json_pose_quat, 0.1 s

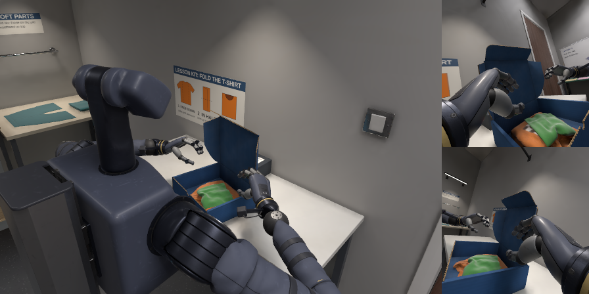R 476 -5 989, 27 84 -47, 52 28 81, 38, tips 15 20 124, 21 73 125, 4 73 125, -12 74 121, -27 76 109. L 505 254 987, 17 -88 -45, -46 33 -82, 37, tips 15 -21 124, 21 -73 125, 4 -73 125, -12 -74 122, -27 -76 109. Base. Camera -213 -516 1549, 67 59 -44, 67 -75 1
{"right": {"position": [0.476, -0.005, 0.989], "rotation": [0.028, -0.309, -0.799, -0.515], "gripper": 0.038, "thumb": [0.015, 0.020, 0.124], "index": [0.021, 0.073, 0.125], "middle": [0.004, 0.073, 0.125], "ring": [-0.012, 0.074, 0.121], "little": [-0.027, 0.076, 0.109]}, "left": {"position": [0.505, 0.254, 0.987], "rotation": [0.055, 0.247, -0.815, 0.522], "gripper": 0.037, "thumb": [0.015, -0.021, 0.124], "index": [0.021, -0.073, 0.125], "middle": [0.004, -0.073, 0.125], "ring": [-0.012, -0.074, 0.122], "little": [-0.027, -0.076, 0.109]}, "base": [0.000, 0.000, 0.000]}

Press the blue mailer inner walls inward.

{"right": {"position": [0.470, 0.004, 0.985], "rotation": [0.020, -0.290, -0.832, -0.473], "gripper": 0.039, "middle": [0.004, 0.074, 0.125]}, "left": {"position": [0.508, 0.263, 0.983], "rotation": [0.051, 0.210, -0.850, 0.481], "gripper": 0.039, "thumb": [0.015, -0.020, 0.124], "index": [0.021, -0.074, 0.125], "ring": [-0.012, -0.075, 0.122]}}
